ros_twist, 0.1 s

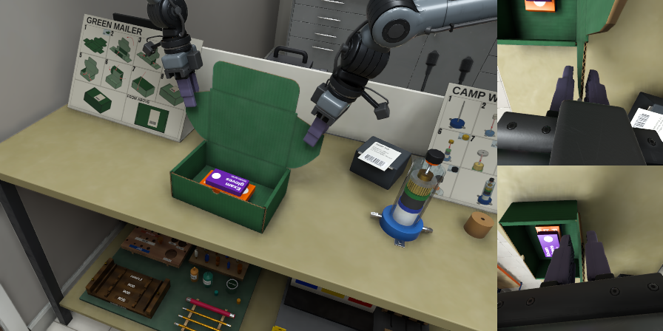R 291 -238 188, 4 27 -96, -100 5 -2, 19. L 355 73 188, -8 -26 -96, -94 35 -2, 19. Base. Camera 1032 44 599, -78 -13 -61, -23 97 8

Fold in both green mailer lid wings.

right_twist: {linear: {x: 0.053, y: 0.002, z: 0.002}, angular: {x: 0.07, y: -0.32, z: 1.67}}
right_gripper: {position: 0.019}
left_twist: {linear: {x: 0.041, y: -0.020, z: 0.001}, angular: {x: -0.18, y: -0.29, z: -1.68}}
left_gripper: {position: 0.019}
cmd_vel: {linear: {x: 0.000, y: 0.000}, angular: {z: 0.00}}
